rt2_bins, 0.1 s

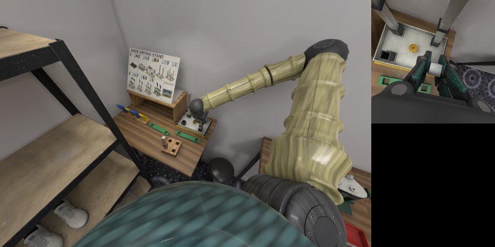R 611 -380 131, 29 -38 -88, -78 -62 0, 19. Base. Head -25 48. Camera 122 -33 754, 61 -28 -74, -41 -91 0

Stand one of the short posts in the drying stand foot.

0 127 128 128 128 129 128 169 128 128 128 128 128
